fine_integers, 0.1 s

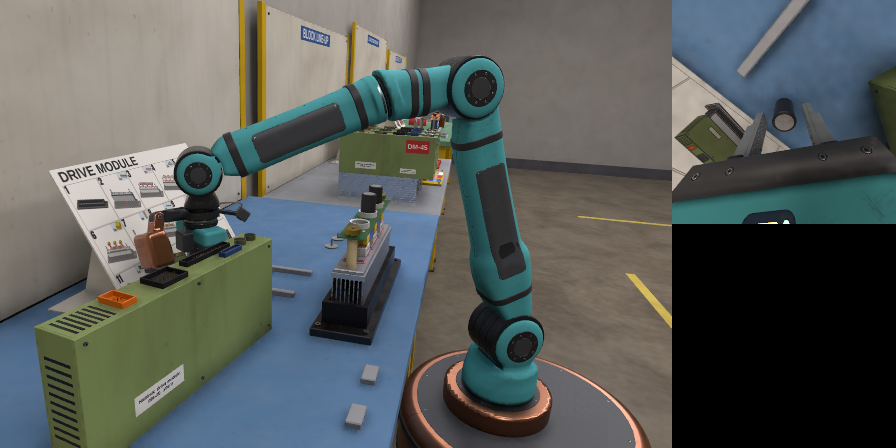R 699 299 37, 0 0 -100, -82 57 0, 50. Camera 297 1130 433, 16 -95 -28, -98 -18 4
69902,29932,3690,14484,-27877,-69,5031

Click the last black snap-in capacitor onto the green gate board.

69856,29917,3402,14495,-27884,-69,5031
